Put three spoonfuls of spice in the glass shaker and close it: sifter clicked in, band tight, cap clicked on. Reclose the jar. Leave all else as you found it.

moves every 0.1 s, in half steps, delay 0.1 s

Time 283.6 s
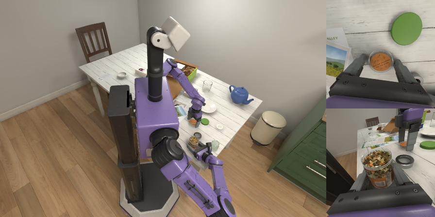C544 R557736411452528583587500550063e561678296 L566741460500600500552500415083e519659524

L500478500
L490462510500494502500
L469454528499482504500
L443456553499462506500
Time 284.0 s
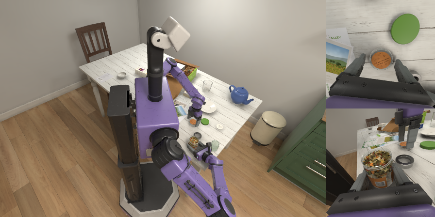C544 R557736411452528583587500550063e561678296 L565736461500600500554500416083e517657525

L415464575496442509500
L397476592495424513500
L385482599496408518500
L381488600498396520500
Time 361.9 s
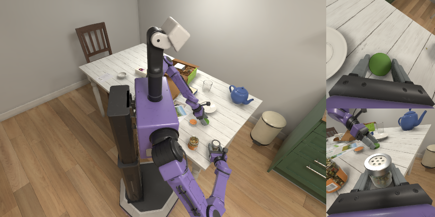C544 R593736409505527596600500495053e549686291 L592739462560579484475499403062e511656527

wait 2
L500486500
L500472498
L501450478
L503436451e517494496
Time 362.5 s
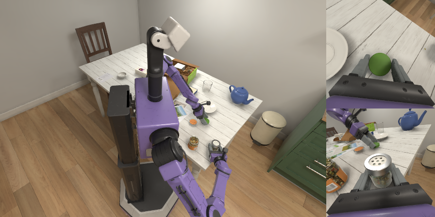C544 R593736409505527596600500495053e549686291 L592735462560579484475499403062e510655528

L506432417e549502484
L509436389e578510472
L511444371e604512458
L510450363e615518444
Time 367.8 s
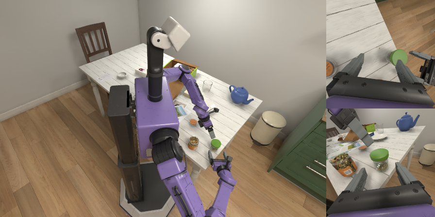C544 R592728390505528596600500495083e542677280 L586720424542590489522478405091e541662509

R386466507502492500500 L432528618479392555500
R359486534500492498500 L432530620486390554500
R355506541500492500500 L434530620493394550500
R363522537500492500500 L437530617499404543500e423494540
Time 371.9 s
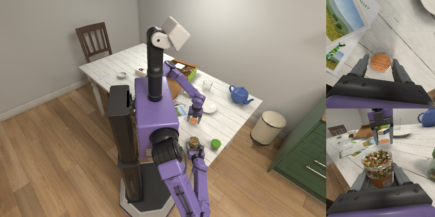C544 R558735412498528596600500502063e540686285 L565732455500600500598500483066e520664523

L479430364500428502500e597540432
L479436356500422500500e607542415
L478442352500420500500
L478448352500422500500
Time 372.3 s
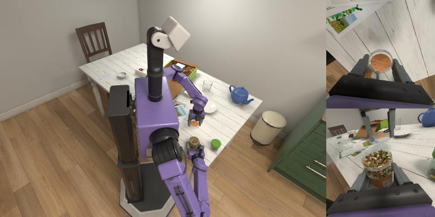C544 R558735412498528596600500502063e540686285 L562721435500600500598500520066e535670511

L479460356500430500500
L480476368498444500500e568550378
L485502404498462500500e534558405
L490520442498478500500e501560439
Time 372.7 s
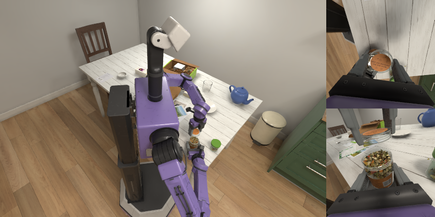C544 R558735412498528596600500502063e540686285 L559716413500600501585499553066e548676493

L496524474e490544471
hold
hold
hold
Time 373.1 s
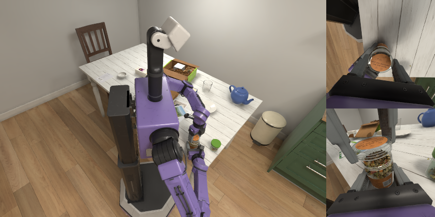C544 R558735412498528596600500502063e540686285 L559719408500600500581500559065e547682489

hold
L500506500500488500500
L502512500500476500500
L502518500502472500500e485524495
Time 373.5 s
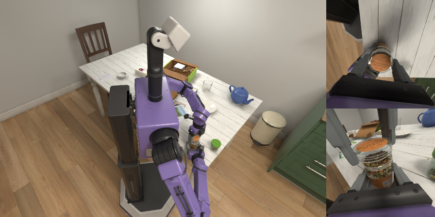C544 R558735412498528596600500502063e540686285 L559719408500600500578500562065e546683489

L502522500502474500500
L502522500
L502520500500490500500
L500514500
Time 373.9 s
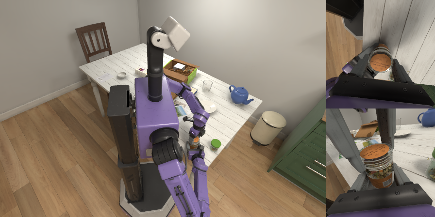C544 R558735412498528596600500502063e540686285 L559723408500600501571499571065e544686488

L500508500500504500500
L500504500500532500500
L500504500500564500500
L500504500500602500500
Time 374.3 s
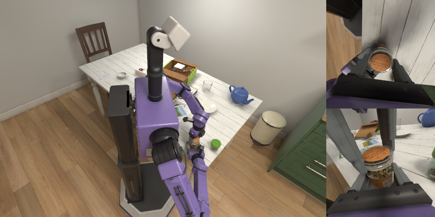C544 R558735412498528596600500502063e540686285 L559723408500600501575499566065e544686488

L498504500500628500500
L498504500500644500500
L498504500500650500500
L498504500500652500500
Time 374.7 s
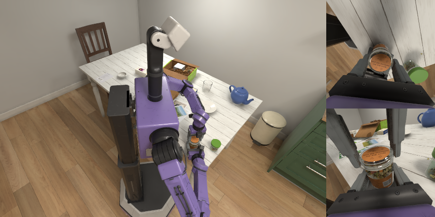C544 R558735412498528596600500502063e540686285 L559723408501600500600499498065e548678490

L498504500500652500500
L498504500500654500500
L498504500500654500500
L498504500500654500500
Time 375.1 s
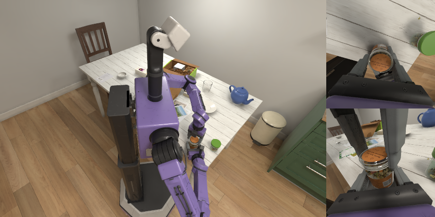C544 R558735412498528596600500502063e540686285 L559723408501600500575499434065e551672491

L498504500498654500500
L498504500498654500500e516450502
L498504500500654500500
L498504500500654500500
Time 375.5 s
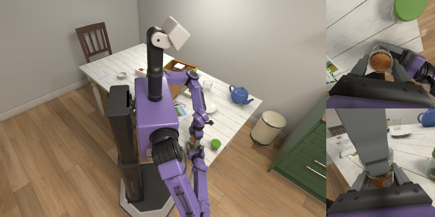C544 R558735412498528596600500502063e540686285 L559724408500600499494499400065e555661492

L498504500500654500500
L498504500500654502500e512456492
L498504502500654502500
L498504502500652502500
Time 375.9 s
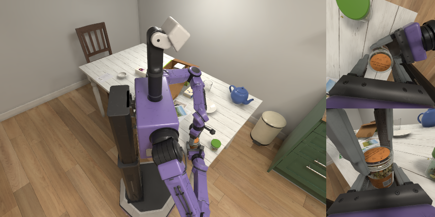C544 R558735412498528596600500502063e540686285 L559724408500600500423500436065e557654491

L498504502500652502500
L498504502500652500500
L498504502500654500500
L500504502500654502500e508456483
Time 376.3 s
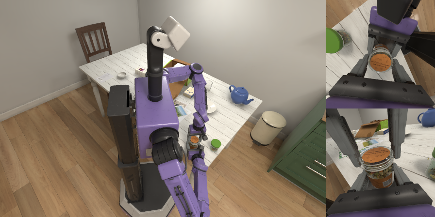C544 R558735412498528596600500502063e540686285 L559724408500600500401500510065e559646489

L500504502500654502500
L500504500500654500500
L500504500500654500500
L500504500502654500500
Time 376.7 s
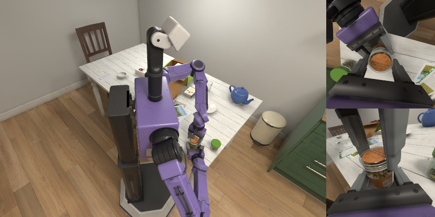C544 R558735412498528596600500502063e540686285 L559724408500600500439500579065e560639486

L500502500502654500500e505462479
L500502500500654500500
L500504500500654500500
L500502500500652500500
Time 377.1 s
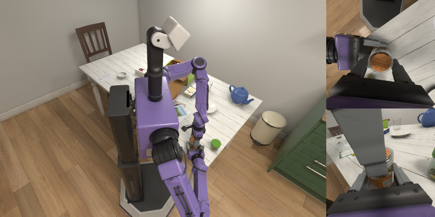C544 R558735412498528596600500502063e540686285 L559724408500600500516500599065e560633484

L500502500500648500500
L500502500500632500500
L500502500500612500500
L498502500500578500500
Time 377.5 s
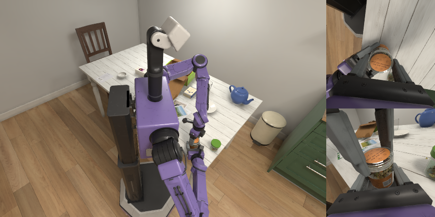C544 R559735412502528596600500498063e539686284 L559724408500600500570500571065e560629481

L498502500500550500500
hold
hold
hold
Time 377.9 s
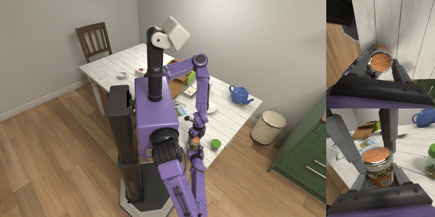C544 R559735411505528596600500495063e537687284 L559724408501600501584499555065e560627480

L496502499500516500500
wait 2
R495500503500484500528 L496502499500514500516
hold
L500502500
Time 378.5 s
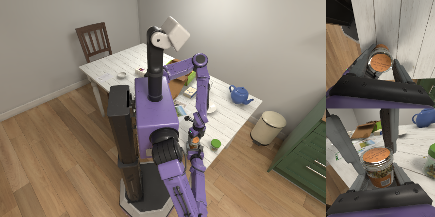C544 R559735412502528596600500498091e539686284 L559724408501600500585499552081e560626480

hold
R498500498 L500498500500504500500
R499496487 L500484500
R500492471 L500466500
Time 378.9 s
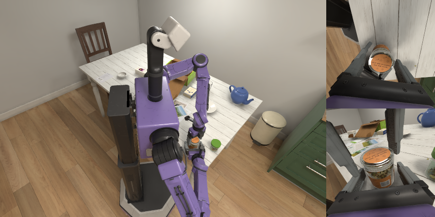C544 R559735412499528596600500502091e540686285 L559724408501600501587499550081e560626480

R500486453 L500438500
R500482436 L500418500
R501478424 L500416500
R502472420 L500430500
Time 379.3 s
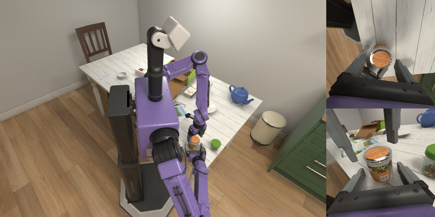C544 R559733404498528596600500502091e536680279 L559715408501600500587499549081e557620482

R502452437 L498456502
R501432457 L500476500
R500428480
R499436494
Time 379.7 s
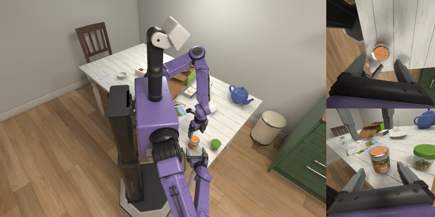C544 R559726395498528596600500502091e532671272 L559708408501600500587499549081e555617484

R500458500
hold
hold
hold
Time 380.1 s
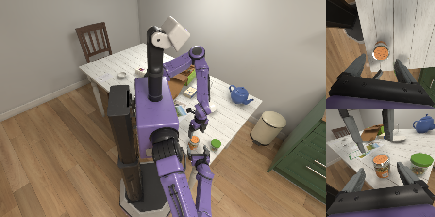C544 R559719394498528596600500502091e532668271 L559708408501600500587499549081e555617484

hold
hold
hold
hold
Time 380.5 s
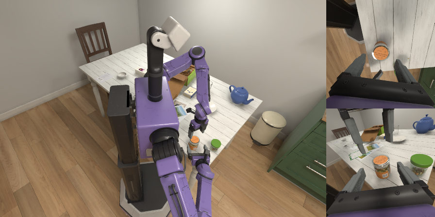C544 R559719394498528596600500502091e532668271 L559708408501600501587499549081e555617484

hold
hold
hold
hold
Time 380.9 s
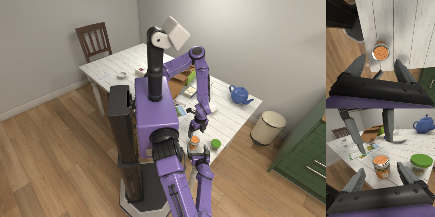C544 R559719394498528596600500502091e532668271 L559708408501600501587499549081e556617484

done
